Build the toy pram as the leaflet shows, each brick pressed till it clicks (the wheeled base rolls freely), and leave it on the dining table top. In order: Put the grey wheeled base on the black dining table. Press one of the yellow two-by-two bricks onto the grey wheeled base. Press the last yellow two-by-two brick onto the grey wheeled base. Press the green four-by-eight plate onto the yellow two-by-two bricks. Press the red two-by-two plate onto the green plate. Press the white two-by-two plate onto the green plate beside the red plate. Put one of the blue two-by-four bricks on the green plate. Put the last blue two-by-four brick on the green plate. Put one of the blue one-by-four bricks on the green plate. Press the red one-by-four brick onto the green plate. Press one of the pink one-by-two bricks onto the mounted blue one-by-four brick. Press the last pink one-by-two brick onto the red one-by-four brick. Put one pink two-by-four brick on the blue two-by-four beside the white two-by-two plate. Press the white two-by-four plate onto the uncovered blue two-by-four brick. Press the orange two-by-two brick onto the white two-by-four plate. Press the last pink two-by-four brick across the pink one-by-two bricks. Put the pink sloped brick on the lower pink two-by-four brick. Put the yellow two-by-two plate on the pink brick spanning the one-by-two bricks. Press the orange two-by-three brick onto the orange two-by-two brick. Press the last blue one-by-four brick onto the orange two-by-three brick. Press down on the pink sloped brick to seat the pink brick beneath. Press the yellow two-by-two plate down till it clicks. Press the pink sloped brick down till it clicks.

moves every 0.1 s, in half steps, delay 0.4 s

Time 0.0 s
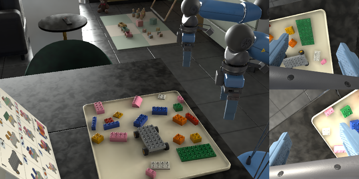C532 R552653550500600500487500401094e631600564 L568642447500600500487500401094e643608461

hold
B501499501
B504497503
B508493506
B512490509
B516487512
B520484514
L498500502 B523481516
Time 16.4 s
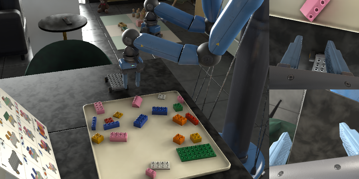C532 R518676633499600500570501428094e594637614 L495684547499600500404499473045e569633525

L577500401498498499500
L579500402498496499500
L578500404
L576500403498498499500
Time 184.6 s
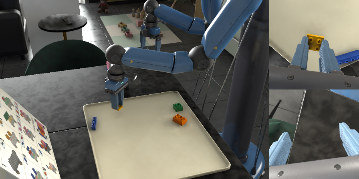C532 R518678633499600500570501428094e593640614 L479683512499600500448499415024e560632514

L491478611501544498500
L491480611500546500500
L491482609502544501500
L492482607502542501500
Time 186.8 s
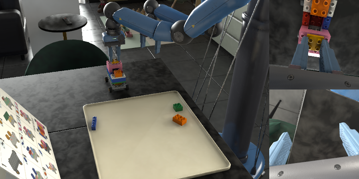C532 R518678633499600500570501428094e593640614 L474665577500600500403500474024e545617542

L505522497
hold
hold
L503510499
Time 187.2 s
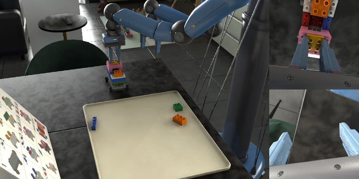C532 R518678633499600500570501428094e593640614 L474666577499600500403499474024e545617542

L501502498
L500500500
hold
hold
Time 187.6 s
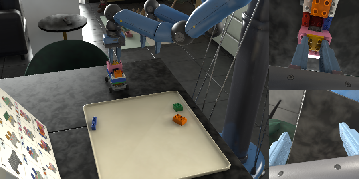C532 R518678633499600500570501428094e594640614 L474667577499600500403499474024e546618542

hold
L501500498501500498510
L500500500501500498509
hold
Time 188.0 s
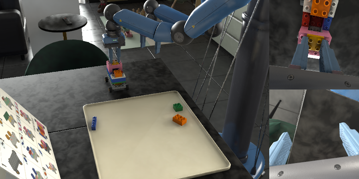C532 R518678633499600500570501428094e593640614 L474667577500600500403500474024e545618542

hold
hold
hold
hold
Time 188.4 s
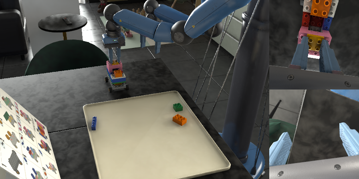C532 R518678633499600500570501428094e593640614 L474667577500600501403500474024e545618542

hold
L501494498
L503486499
L509470492
L518462478499498502513
L538482454501494504500
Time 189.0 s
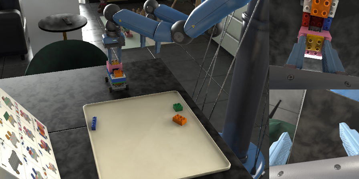C532 R518678633499600500570501428094e593640614 L474667577500600500403500474033e545617542

L561510432503490505500
L571524420504488508500
L574526417503486509500
L574528417502482507500
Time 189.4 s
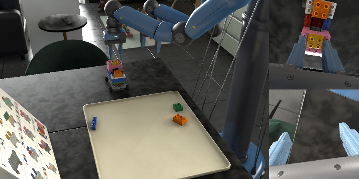C532 R518678633499600500570501428094e593640614 L476661575500600500404500473033e547619541

L574528417501480503500
L572528416502480501500
L574528417500480500500
L576528418499480496500
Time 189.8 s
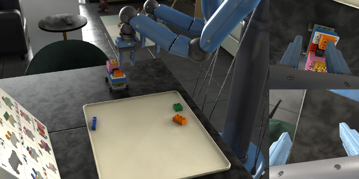C532 R518678633499600500570501428094e593640614 L490665559493600503407495465046e564633529

L576528418498480493500
L576528416497480491500
L576526418497480491500
L576526418499482491500
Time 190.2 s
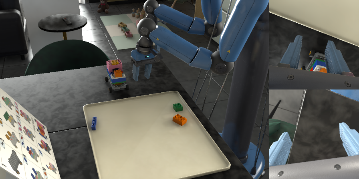C532 R518678633499600500570501428094e593640614 L506671541491600503413493451046e584640519

L573526419498484493500
L566524427497488495500
L554520440499492497500
L538516456498494499500
